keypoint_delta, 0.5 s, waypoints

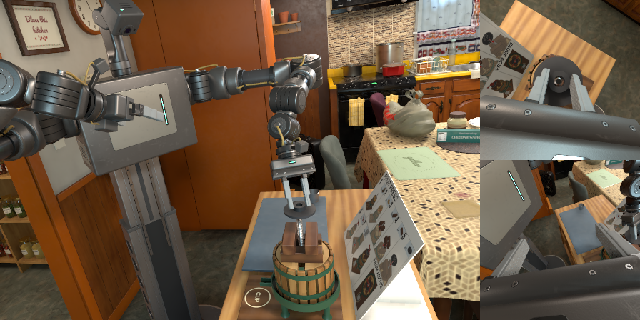R -264 149 759, 38 46 80, 91 -7 -40, 110. L 96 426 755, 4 85 -53, -100 0 -8, 34. Base. Camera 1546, -5 35 93, 99 14 0

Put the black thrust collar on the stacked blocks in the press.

R501500501499499501499499501 L497519500535499501467499495 B500500500
